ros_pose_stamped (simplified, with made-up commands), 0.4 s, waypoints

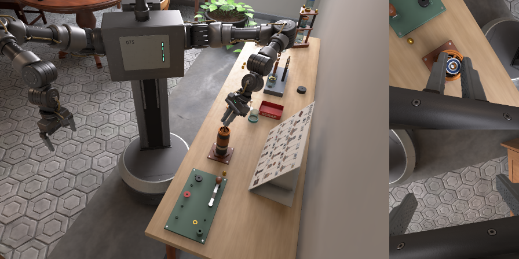R 458 -358 961, 0 0 -100, 83 -56 0, 110. L 433 317 940, 12 -49 -87, -97 -25 0, 20. Base. Camera 1275 6 1764, -70 14 -70, 17 98 3
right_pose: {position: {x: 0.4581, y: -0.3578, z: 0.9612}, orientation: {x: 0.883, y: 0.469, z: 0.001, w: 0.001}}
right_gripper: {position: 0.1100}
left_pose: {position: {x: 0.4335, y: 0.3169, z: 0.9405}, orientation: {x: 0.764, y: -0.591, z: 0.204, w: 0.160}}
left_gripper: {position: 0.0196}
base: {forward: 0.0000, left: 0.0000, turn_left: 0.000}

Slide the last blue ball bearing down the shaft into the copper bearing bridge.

right_pose: {position: {x: 0.4582, y: -0.3578, z: 0.9612}, orientation: {x: 0.883, y: 0.469, z: 0.001, w: 0.001}}
left_pose: {position: {x: 0.4334, y: 0.3175, z: 0.9195}, orientation: {x: 0.764, y: -0.591, z: 0.204, w: 0.161}}
left_gripper: {position: 0.0136}
